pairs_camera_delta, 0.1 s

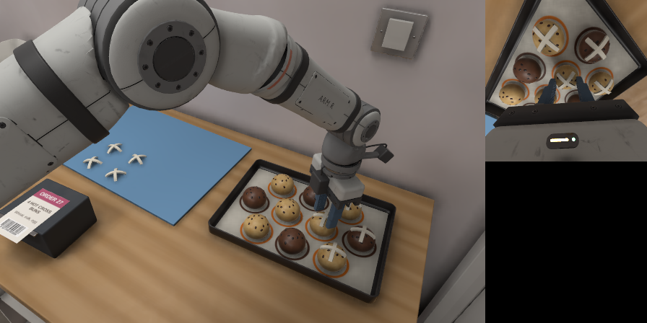R 171 108 684, -4 78 62, 31 60 -74, 40. Base. Camera 558, 4 -78 -63

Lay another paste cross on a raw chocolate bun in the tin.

position x=-17 y=-24 z=-9 rotation rx=+0.2 ry=-3.1 rz=-2.5 | base forward=+0 left=+0 turn_left=+0.0
